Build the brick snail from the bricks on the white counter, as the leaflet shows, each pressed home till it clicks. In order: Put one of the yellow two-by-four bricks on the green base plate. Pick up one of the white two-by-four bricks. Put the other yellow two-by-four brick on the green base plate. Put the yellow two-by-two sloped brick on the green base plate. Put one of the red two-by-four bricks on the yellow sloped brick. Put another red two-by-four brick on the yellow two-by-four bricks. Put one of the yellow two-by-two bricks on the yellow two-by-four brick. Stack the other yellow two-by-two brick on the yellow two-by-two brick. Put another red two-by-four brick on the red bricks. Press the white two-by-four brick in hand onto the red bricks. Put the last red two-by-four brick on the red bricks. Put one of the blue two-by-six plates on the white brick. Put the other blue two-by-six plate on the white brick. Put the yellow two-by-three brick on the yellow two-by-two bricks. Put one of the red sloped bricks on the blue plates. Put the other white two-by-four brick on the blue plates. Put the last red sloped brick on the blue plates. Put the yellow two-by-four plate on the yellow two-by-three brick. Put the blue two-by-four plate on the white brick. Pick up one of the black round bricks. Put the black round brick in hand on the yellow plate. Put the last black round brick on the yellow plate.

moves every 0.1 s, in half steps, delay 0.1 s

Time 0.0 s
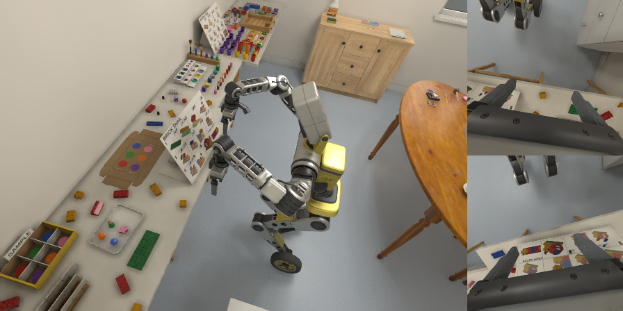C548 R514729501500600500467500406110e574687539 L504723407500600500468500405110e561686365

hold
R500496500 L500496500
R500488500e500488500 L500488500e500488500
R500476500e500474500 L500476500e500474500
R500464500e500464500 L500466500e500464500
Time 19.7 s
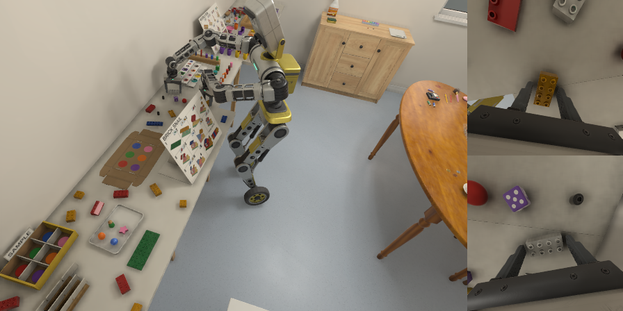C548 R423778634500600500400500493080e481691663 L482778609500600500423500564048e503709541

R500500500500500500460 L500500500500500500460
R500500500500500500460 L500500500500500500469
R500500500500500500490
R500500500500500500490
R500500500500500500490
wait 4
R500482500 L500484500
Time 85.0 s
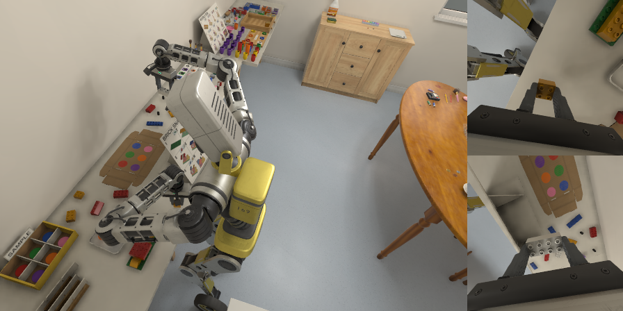C548 R435697519500600500412500547062e505655510 L458766405500600501400500502030e417715345

L427494401500528500500e510452360
L430500405500524500500e524454367
L437506414498522500500
L453514439498514502500
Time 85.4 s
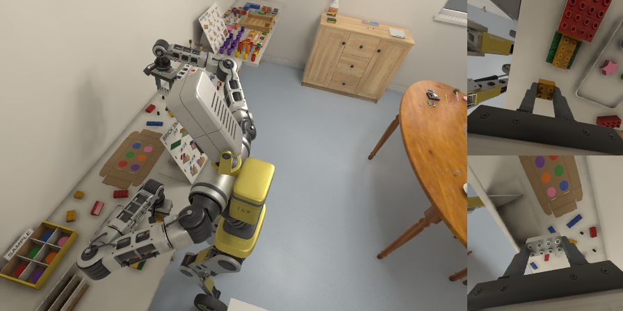C548 R435697519500600500412500547062e505656510 L442764384500600501402500521030e418705316

L472520461500506502500
L486520481
L495514494
hold
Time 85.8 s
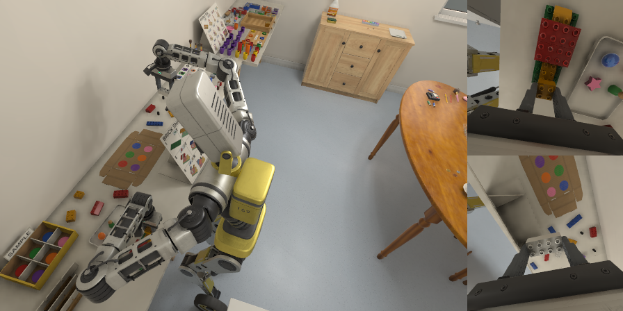C548 R435697519500600500412500547062e505656510 L435768374500600501404500528030e424702303

L500502502
hold
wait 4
L502506500500502500500
L504512500
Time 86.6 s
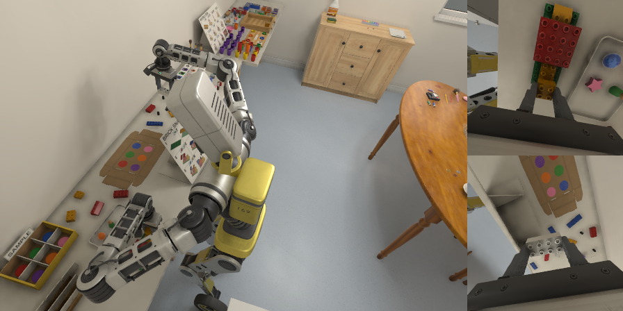C548 R435697519500600500412500547062e505656510 L435769374499600500404499528030e424703304

L502514500
L500512500
L500508500
L500506500
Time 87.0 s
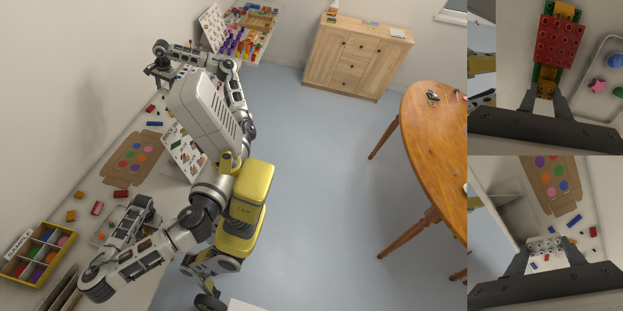C548 R435697519500600500412500547062e505656510 L436771374500600500404499529030e424704304

L500512498
L500520496498500498500
L500520496
hold
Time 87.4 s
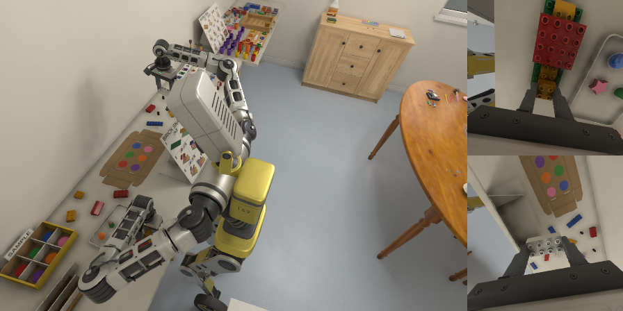C548 R435697519500600500412500547062e505656510 L436772374500600500404500529031e424705304

L500510498
L500504500500500500500
L500502500
hold
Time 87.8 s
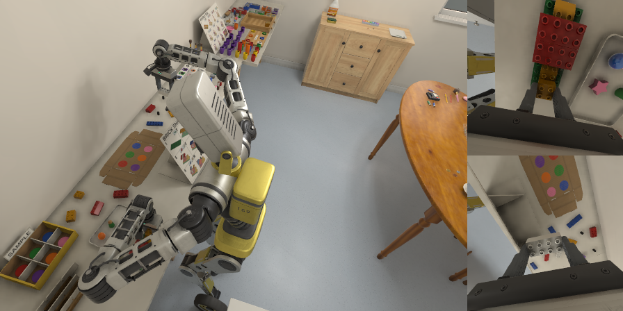C548 R435697519500600500412500547062e505656510 L436772374500600500404500529030e424705304

hold
hold
L500500500
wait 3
L500500500500500500512
hold
hold
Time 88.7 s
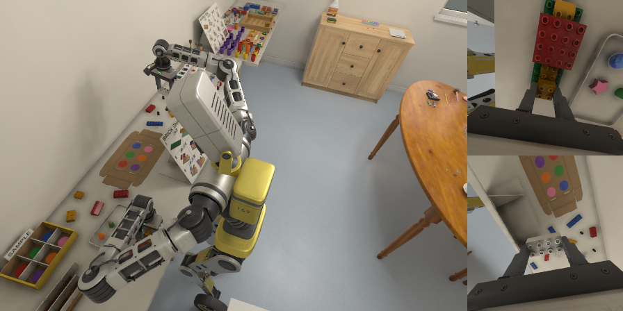C548 R435697519500600500412500547062e505656510 L436772375500600500404500529043e424705304

hold
L500494500
L500478500
L492458503498504500500
L475438511494512503500
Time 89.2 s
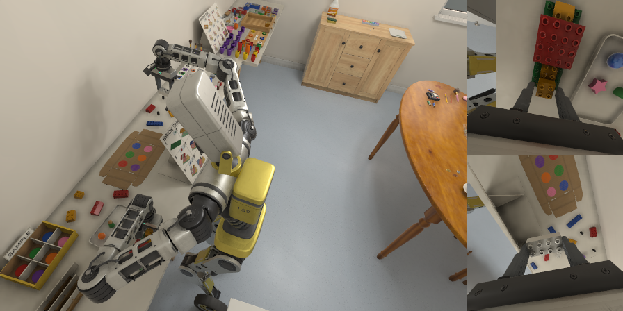C548 R435697519500600500412500547062e505656510 L436770374500600500404500529042e424704304

L454432521490524505505
L431442531486536505500
L416456539485546508500
L406468542483550510500
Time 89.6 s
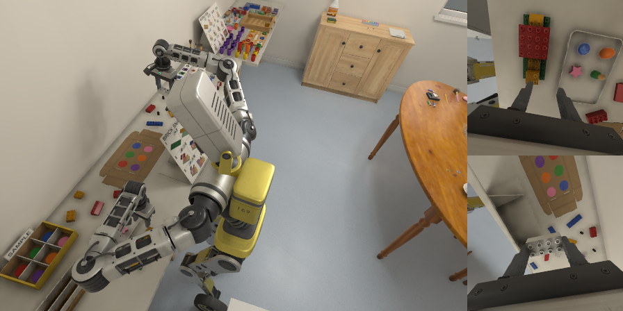C548 R435697519500600500412500547062e505656510 L426757379496600494411499545047e419697310

L400478545483550514500
L396484547486550516500e480474560
L395488549488550515500
L395492551488550517500
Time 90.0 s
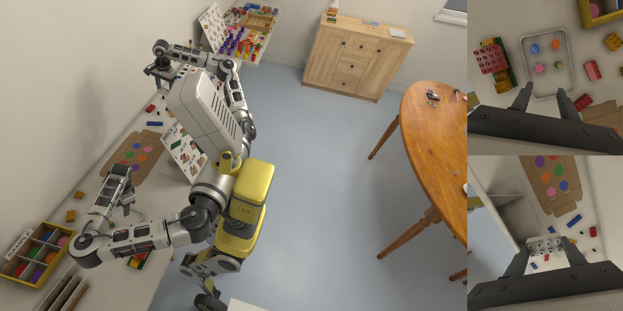C548 R435697519500600500412500547062e505656510 L405751388484598486433500574047e414692324

L395496551490552519500
L393496551492552521500
L393498553494552521500
L395500555496552523500e498492536
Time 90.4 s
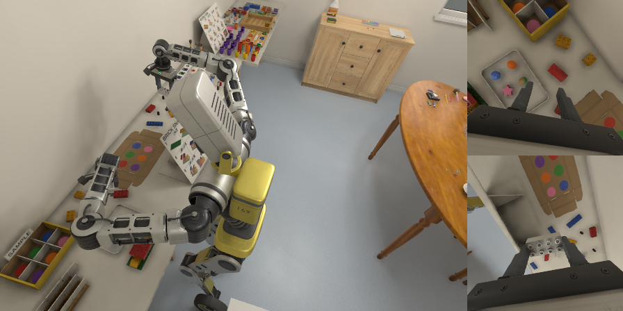C548 R435697519500600500412500547062e505656510 L382749399467593487466501594047e412690336

L395502555498550522500
L397502555500550522500
L403504552502546520500
L410508548503534514500
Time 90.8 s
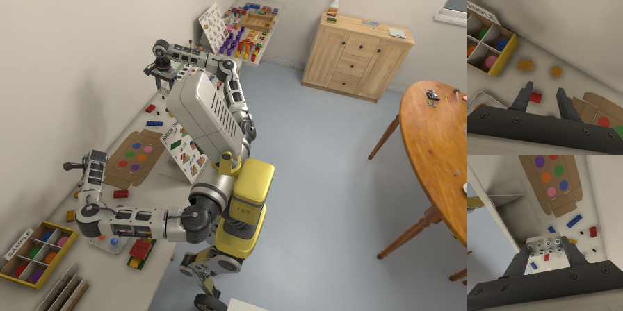C548 R435697519500600500412500547062e505656510 L360749412451587501502501600047e411690344

L430518538503522510500
L458534522
L481552510
L494572503
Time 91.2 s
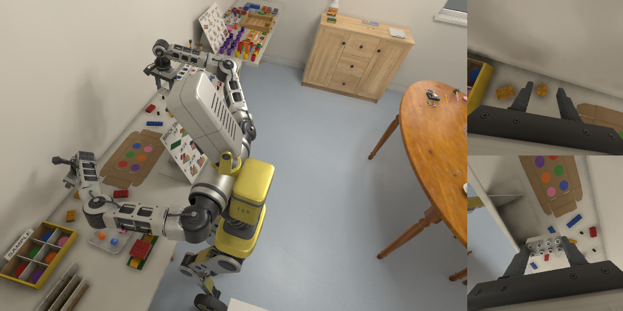C548 R435697519500600500412500547062e505656510 L345753419446583511520500598047e412694353

L500578500
L500560500
L500538500
L500522500
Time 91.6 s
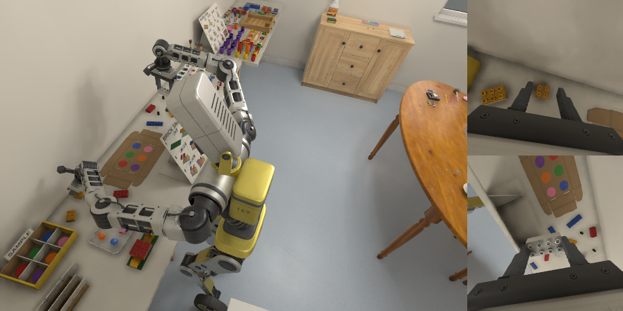C548 R435697519500600500412500547062e505656510 L344767420445583511520500598047e414702357

L500510500
hold
hold
L500514498
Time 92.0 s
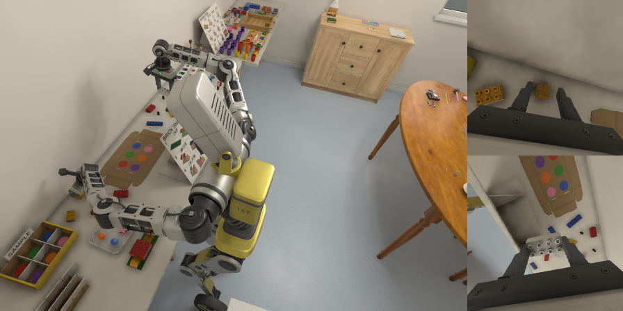C548 R435697519500600500412500547062e505656510 L344770420445583511520500598047e415704358

L500528498e505508512
L500534498
L500530500
L500524500
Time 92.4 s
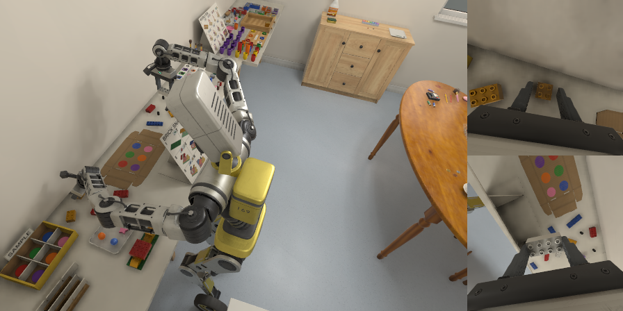C548 R435697519500600500412500547062e505655510 L344775420445583511520500598047e416706359

L500512500
hold
hold
L500500500500498500460
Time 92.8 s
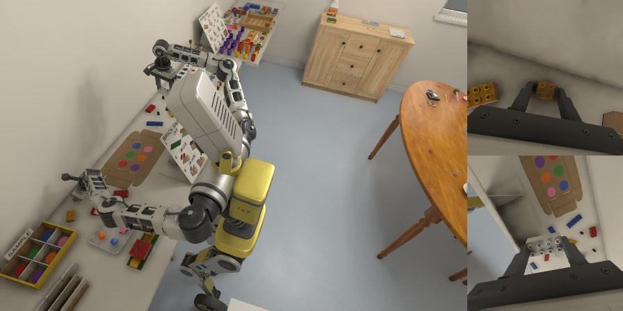C548 R435697519500600500412500547062e505656510 L344778419445583511520500598047e417708360

L500500500500498500460
L500500502500500500464
hold
hold
hold
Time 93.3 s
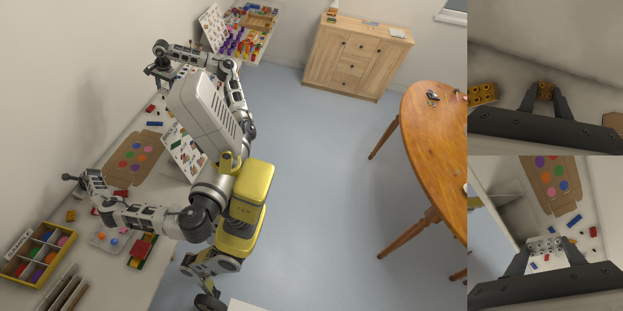C548 R435697519500600500412500547062e505656510 L344778420445583511519500598031e417708361

L502482500
L510464499500502500500
L534448498500510500500
L564446497500520500500
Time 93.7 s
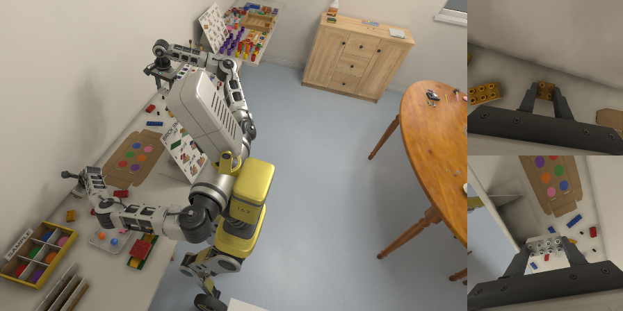C548 R435697519500600500412500547062e505656510 L346773420445583512521500598031e415705358

L594454496500528498500
L616470496500532498500
L626482495500536498500e497478432
L630492494500536498500e500482446
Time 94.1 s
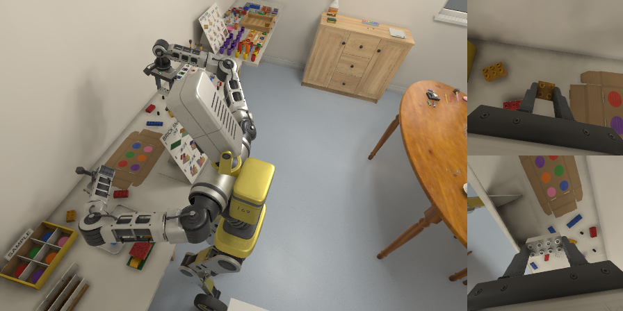C548 R435697519500600500412500547062e505656510 L367764419449583523541500591031e412698341

L632500496500536498500
L632508496498536498500
L630518494498536500500
L624528495500534500500
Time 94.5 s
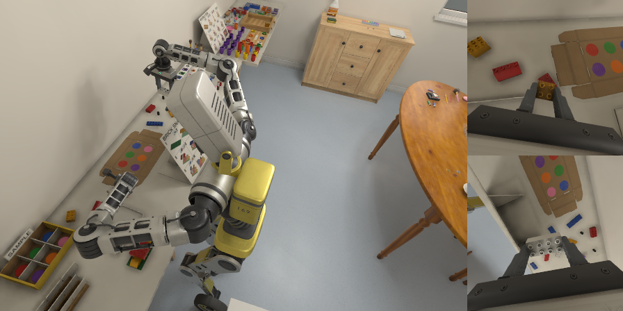C548 R435697519500600500412500547062e505656510 L395764418457583535564500577031e413696331

L600542496500528498500
L570552499500520498500
L540548500
L514538501500504500500
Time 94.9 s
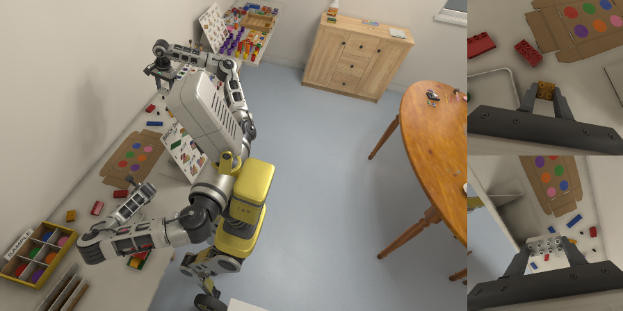C548 R435697519500600500412500547062e505656510 L415773417464583542577500564031e414702329

L502524500
L500514500
hold
hold
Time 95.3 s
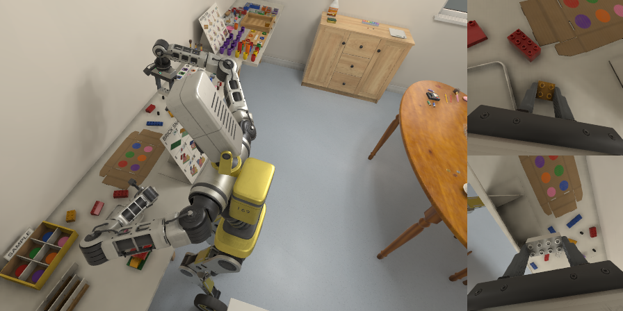C548 R435697519500600500412500547062e505656510 L415778417465583543577500564031e415706329

hold
L500500500500500500512
hold
hold
hold
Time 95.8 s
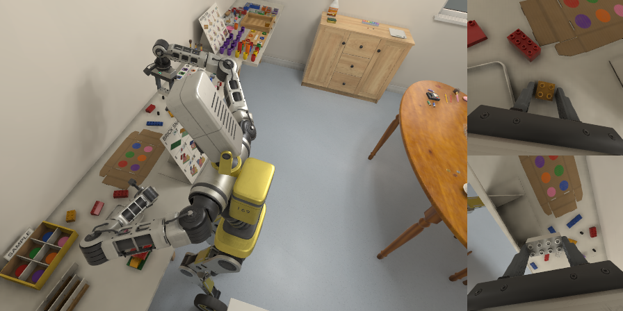C548 R435697519500600500412500547062e505656510 L415778417465583543577500564043e415706329

L500494500
L500480500498500498500
L500474498491500493500
L502480496480500484500
L503486494469500475500
